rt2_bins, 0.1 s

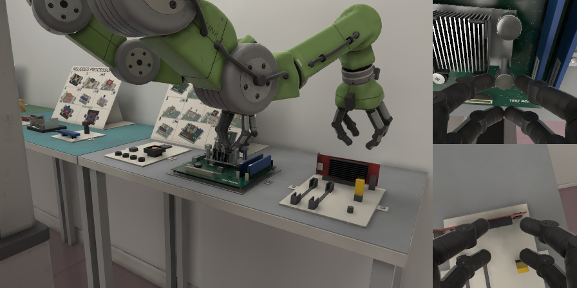R 569 -337 1020, 42 -7 -90, -17 -99 0, 30, tips 18 -23 147, 18 23 147, -18 23 147, -18 -23 147. L 497 -33 964, -25 -1 -97, 5 -100 0, 19, tips 18 17 146, 18 -18 146, -18 -8 145, -18 7 145. Base. Camera -232 -488 1192, 79 56 -25, 58 -82 1

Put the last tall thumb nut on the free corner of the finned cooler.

0 128 128 128 128 128 128 195 128 128 128 128 128 128 128 128 128 128 128 128 129 126 128 129 128 173 195 128 129 128 128 127 128 128 125 128 128 132 129 128 128 128
